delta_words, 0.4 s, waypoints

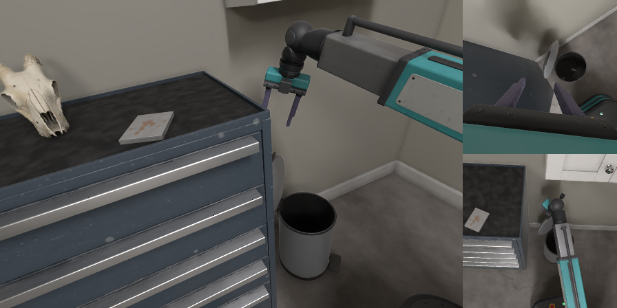R 111 356 746, -21 96 20, 92 26 -28, 77. Camera 1222, -7 54 84, 99 12 0

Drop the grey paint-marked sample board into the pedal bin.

R left 2 up 92 near 40 tipaway 2 ccw 3 tipright 3 open 12
